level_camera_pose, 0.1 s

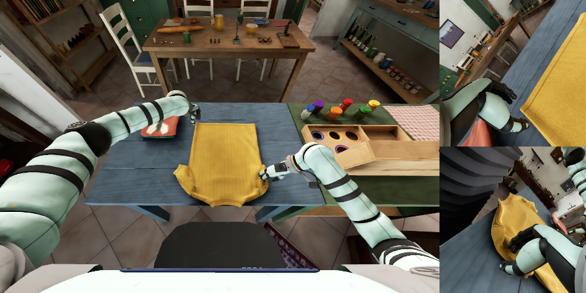R 205 569 226, 0 100 0, -100 0 5, 26, tips 13 20 105, 18 59 105, 4 59 105. L -117 535 529, 0 100 0, -26 0 -96, 42, tips 12 -12 105, 18 -67 106, 3 -67 105. Base. Head 0 50. Camera 1394, 1 83 56, 100 -1 0
R551642306500600500400500505026t500500500i500500500m500500500 L471634382500600500474500404042t500500500i500500500m500500500 B500500500 E500500

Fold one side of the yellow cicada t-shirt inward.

R551641307500600500400500505036t500493500i500506500m500506500 L471634382500600500474500403043m500499500
